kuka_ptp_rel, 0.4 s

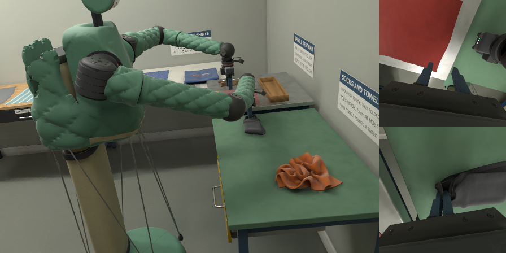R joints 66 -11 -89 66 63 -93 72, 700 348 836, 2 -14 -99, 9 -99 14, 4. L joints 74 80 -86 119 81 -81 45, 609 490 987, 1 0 -100, 9 -100 0, 47. Torso joints 765. Base. Camera 446 -1346 1617, -5 90 -43, 99 0 -11

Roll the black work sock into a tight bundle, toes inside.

R: PTP_REL {A1 2.55, A2 3.21, A3 1.73, A4 6.07, A5 2.15, A6 -3.23, A7 1.71}
R: GRIP(0.0)
L: PTP_REL {A1 -0.02, A2 -0.01, A3 -0.01, A4 0.06, A5 -0.06, A6 0.01, A7 0.08}
